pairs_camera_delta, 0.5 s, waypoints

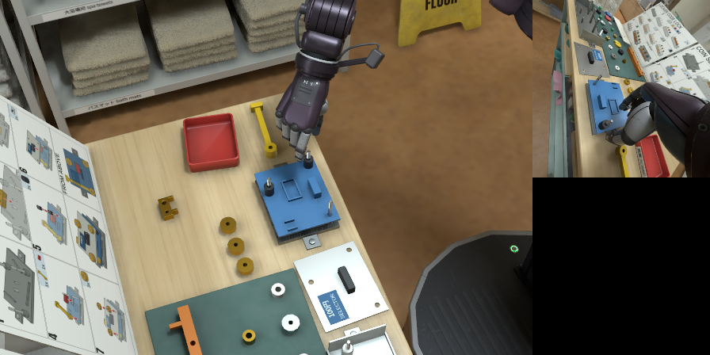R 65 -53 1254, 3 58 81, -45 73 -51, 28, tips 12 11 105, 13 67 105, 5 36 62, -9 34 55, -18 33 50. Base. Camera 1923, -3 -58 -81

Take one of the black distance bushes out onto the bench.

position x=+0 y=+6 z=+7 rotation rx=-0.2 ry=+0.1 rz=+0.0 grip=-2 thumb thumb_x=+0 thumb_y=+3 thumb_z=+0 index index_x=+0 index_y=-3 index_z=+0 middle middle_x=+0 middle_y=+0 middle_z=+0 ring ring_x=+0 ring_y=+0 ring_z=+0 little little_x=+0 little_y=+0 little_z=+0 | base forward=+0 left=+0 turn_left=+0.0
